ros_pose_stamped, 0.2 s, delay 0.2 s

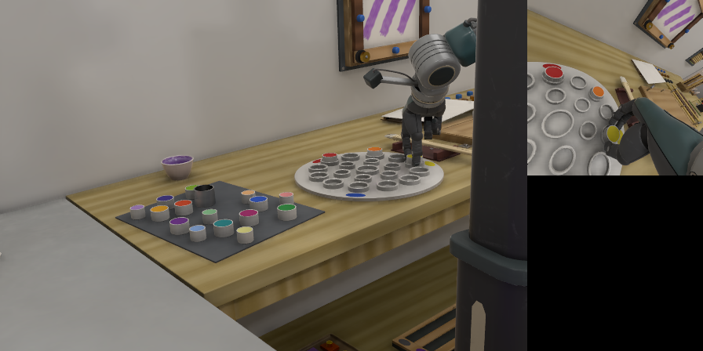R 427 -268 30, 0 1 -100, 87 -50 0, 28, tips 14 25 124, 24 68 125, 6 68 125, -10 43 56, -22 41 51. Base. Camera -471 439 372, 87 -37 -31, -41 -91 -7
pose: {position: {x: 0.4269, y: -0.2677, z: 0.0302}, orientation: {x: -0.866, y: -0.500, z: -0.004, w: 0.003}}
gripper: {position: 0.0278}
thumb: {thumb_x: 0.0144, thumb_y: 0.0249, thumb_z: 0.1241}
index: {index_x: 0.0239, index_y: 0.0677, index_z: 0.1251}
middle: {middle_x: 0.0056, middle_y: 0.0677, middle_z: 0.1245}
ring: {ring_x: -0.0100, ring_y: 0.0430, ring_z: 0.0558}
little: {little_x: -0.0218, little_y: 0.0413, little_z: 0.0510}
base: {forward: 0.0000, left: 0.0000, turn_left: 0.000}

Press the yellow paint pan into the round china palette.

pose: {position: {x: 0.4342, y: -0.2730, z: 0.0457}, orientation: {x: -0.865, y: -0.500, z: -0.016, w: -0.014}}
gripper: {position: 0.0325}
thumb: {thumb_x: 0.0149, thumb_y: 0.0232, thumb_z: 0.1241}
index: {index_x: 0.0239, index_y: 0.0706, index_z: 0.1252}
middle: {middle_x: 0.0056, middle_y: 0.0710, middle_z: 0.1247}
ring: {ring_x: -0.0100, ring_y: 0.0415, ring_z: 0.0588}
little: {little_x: -0.0218, little_y: 0.0403, little_z: 0.0530}
base: {forward: 0.0001, left: 0.0000, turn_left: 0.000}
